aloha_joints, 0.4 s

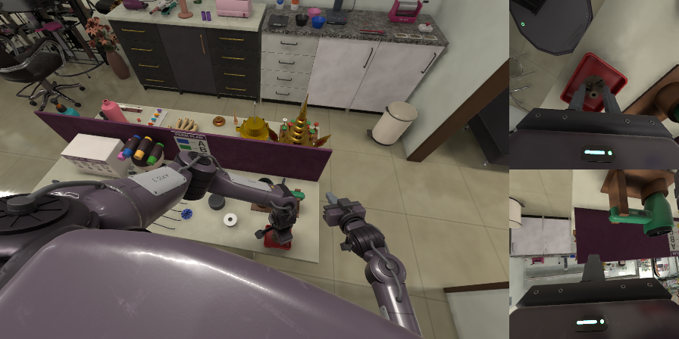R joints -13 17 -15 102 -17 -21 11, 512 -92 234, 75 44 -50, -51 86 0, 0. L joints 49 9 -105 59 -50 -24 91, 379 32 32, 0 0 -100, 72 70 0, 32. Torso joints 945. Base. Camera 120 26 883, 51 21 -83, 38 -93 0
[0.853, 0.157, -1.831, 1.038, -0.878, -0.420, 1.594, 0.29, -0.232, 0.294, -0.266, 1.775, -0.292, -0.367, 0.195, 0.00, 0.945, 0.000, 0.000, 0.000]

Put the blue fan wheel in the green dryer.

[0.877, 0.195, -1.807, 1.123, -0.923, -0.448, 1.630, 0.29, -0.232, 0.294, -0.266, 1.775, -0.291, -0.367, 0.195, 0.00, 0.945, 0.000, 0.000, 0.000]
